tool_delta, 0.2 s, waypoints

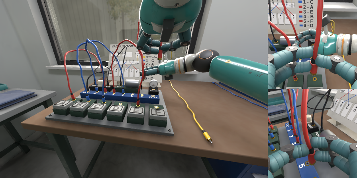R 39 97 418, -82 28 50, 53 5 85, 2, tips 0 -12 129, 12 4 130, -12 9 130. L 72 -5 277, 16 46 88, 98 2 -19, 3, tips 0 12 130, 12 -6 132, -12 -8 130. Base. Head 0 23. Camera 250, 0 39 92, 100 0 0

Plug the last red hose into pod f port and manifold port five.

R489485533504500502498t500510494i500491495m500492496 L500500500501500500497t500489493i500510493m500508495
